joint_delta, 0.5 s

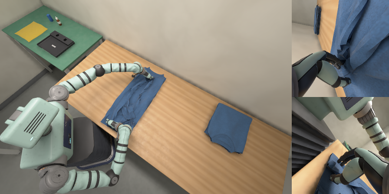R joints 55 25 -51 97 133 -90 -42, 326 59 27, -29 31 -91, -62 67 42, 37, tips 13 15 104, 18 64 105, 3 64 106. L joints 74 55 -64 45 99 -45 -40, 727 424 32, 27 44 -86, -73 68 12, 37, tips 13 -14 105, 18 -64 106, 3 -64 105. Torso joints 190. Base. Camera 532 -246 1048, 11 42 -90, 97 -23 1

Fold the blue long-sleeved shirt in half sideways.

R511514508500524489502500t500500500i500500500m500501500 L516483500479499488503499t500499500i500501499m500501500 B500500500
